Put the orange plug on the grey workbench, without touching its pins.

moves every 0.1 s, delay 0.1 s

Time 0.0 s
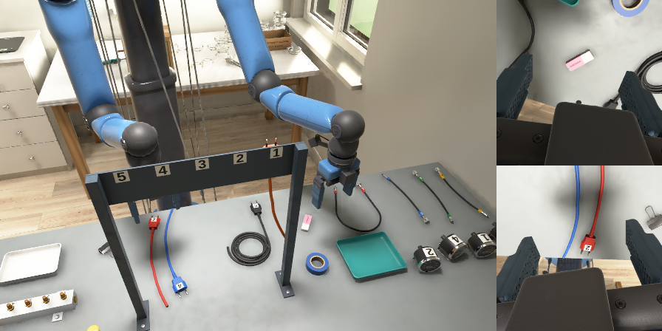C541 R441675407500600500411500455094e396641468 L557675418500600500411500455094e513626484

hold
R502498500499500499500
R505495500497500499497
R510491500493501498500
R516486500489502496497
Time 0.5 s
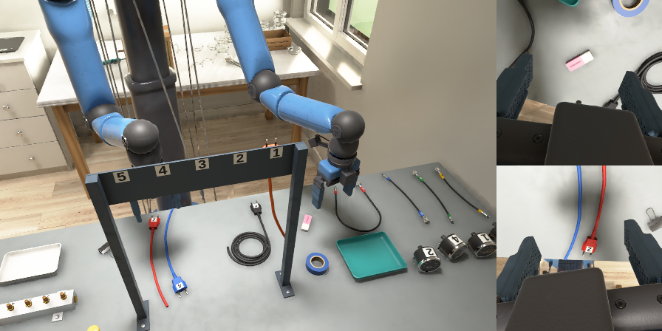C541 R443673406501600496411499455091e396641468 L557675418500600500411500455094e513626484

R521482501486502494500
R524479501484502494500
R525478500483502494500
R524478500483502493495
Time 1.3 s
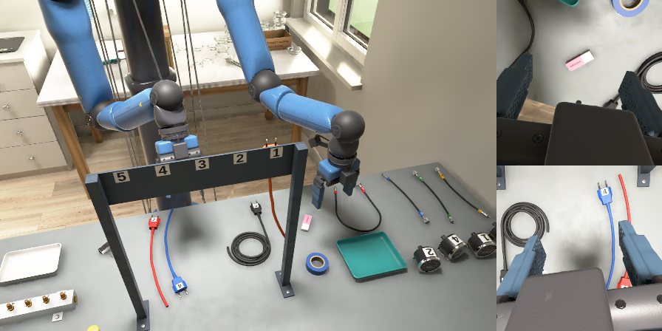C541 R464655406517585449408496462080e394642475 L557675418500600500411500455094e513626484

R525476500483502494500
R525476499483502493500
R525475499483502493500
R526474499483501494494
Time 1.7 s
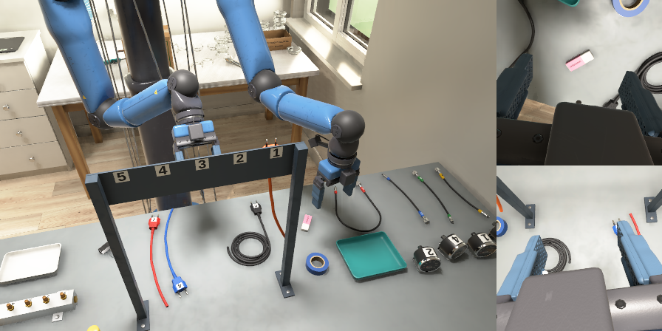C541 R475644406522567429406495467077e396642475 L557675418500600500411500455094e513626484

R526474499483501494500
R526474499483502493497
R526473499483502493500
R527473498483502494497
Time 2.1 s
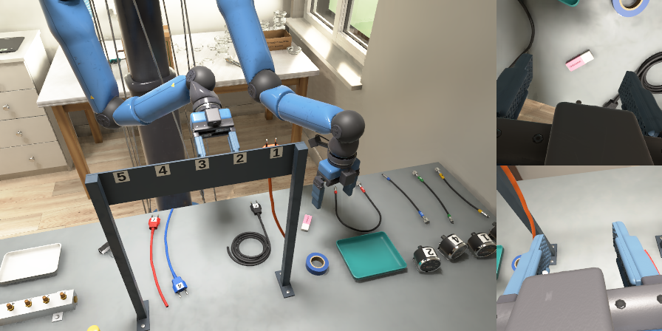C541 R486632406525544413404496471068e401641475 L557675418500600500411500455094e513626484

R528472497483502494500
R529471496483502493496
R528472495484502494500
R527474495485501495500
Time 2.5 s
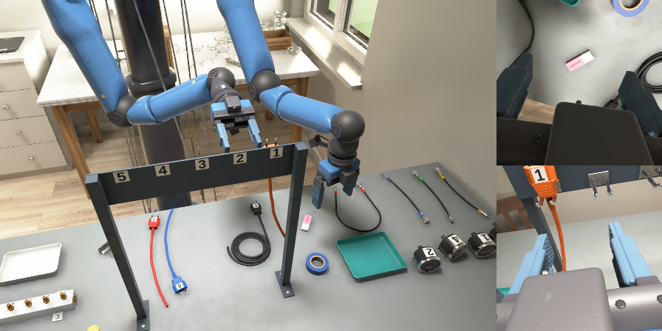C541 R499620404524517405403498475061e410639474 L557675418500600500411500455094e513626484

R521479496488501496500
R514486497492501497500
R507492498496500498500
hold
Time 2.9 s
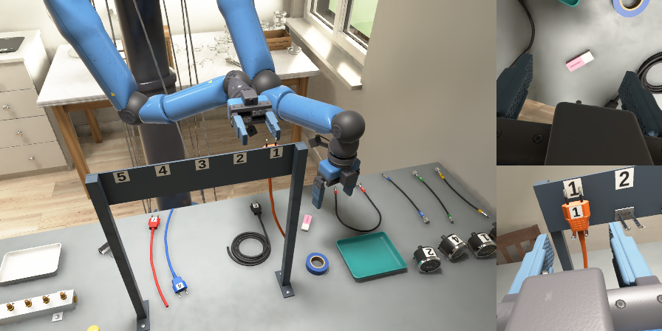C541 R508612402523501403403500477061e419637473 L557675418500600500411500455094e513626484

hold
R500500500
R500500500500500500497
R500500498500500500497
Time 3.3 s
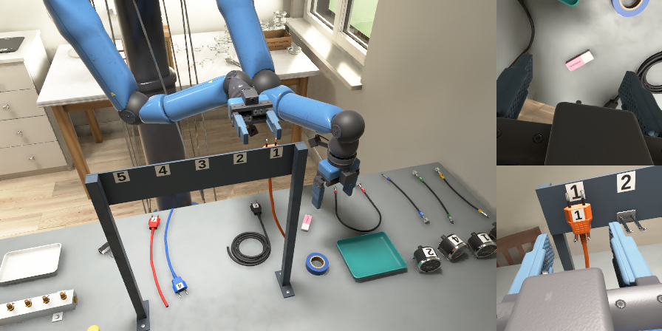C541 R508611402523500403403500477061e419636473 L557675418500600500411500455094e513626484

R501500494
R503499487500500500495
R505499480500501500492
R506499476
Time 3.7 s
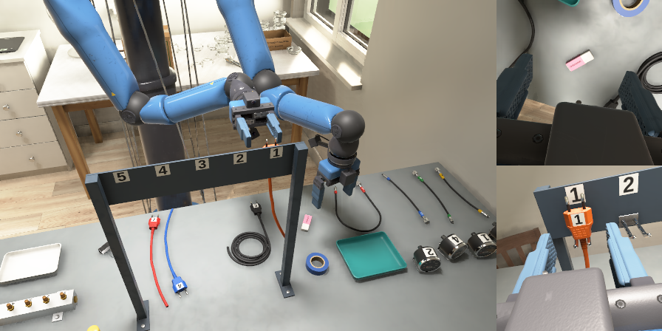C541 R509611398523500403403500477050e420636472 L557675418500600500411500455094e513626484

R506500475
R504500479
R503499487
R501499494
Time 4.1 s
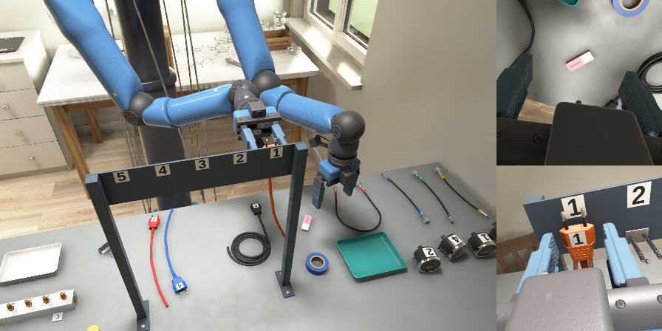C541 R511611388522500403403500478050e424634468 L557675418500600500411500455094e513626484

R500499498500500500497
R500500500500500500497
R500500501
hold
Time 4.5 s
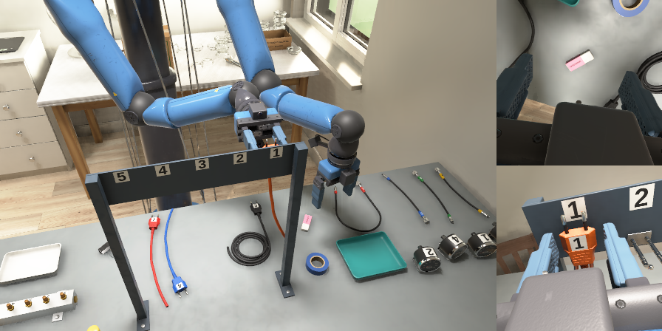C541 R511611387523500403403500477050e425634467 L557675418500600500411500455094e513626484

R500499500500500500478
hold
hold
hold
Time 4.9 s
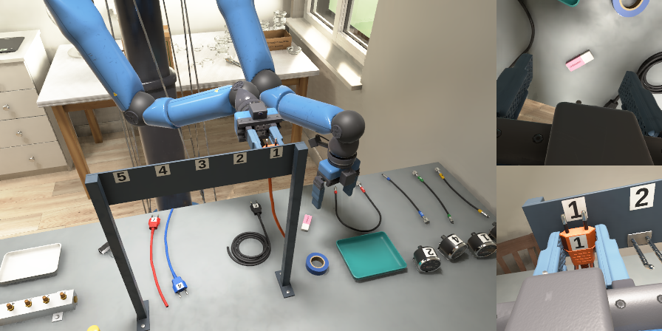C541 R511611387523500403403500477034e425634467 L557675418500600500411500455094e513626484

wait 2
R499496501
R499492503
R497491511
R495491519
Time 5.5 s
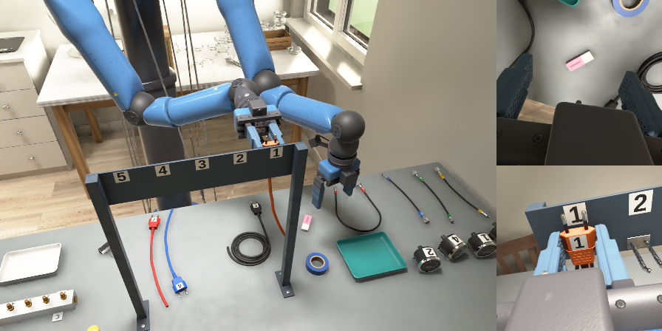C541 R511609388523500403403500477034e425634467 L557675418500600500411500455094e513626484

R494494524
R494498525
R495499519
R497499511
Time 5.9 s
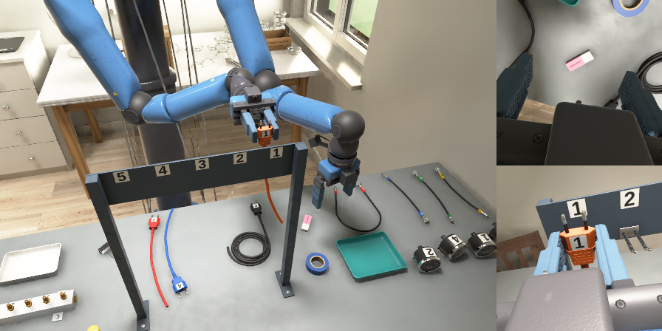C541 R509607398523500403403500477034e422635471 L557675418500600500411500455094e513626484

R499500505
hold
R500500500
hold
